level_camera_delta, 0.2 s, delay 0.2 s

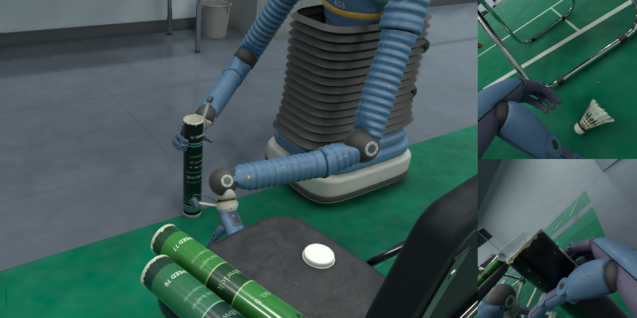R -89 766 1425, 38 0 -92, -92 0 -38, 71, tips 15 -3 144, 23 83 142, 6 84 142, -11 87 137. L 12 969 1067, -22 97 -9, -65 -8 75, 93, tips 15 13 143, 23 -95 142, 6 -96 142, -11 -96 137. Camera 1080, 3 50 86, 100 -7 0

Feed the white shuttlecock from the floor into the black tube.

R500500500500500500485t500513502i499489499m500494499r500497500 L470550458493497494492t500495499i500505500m501503500r500505500
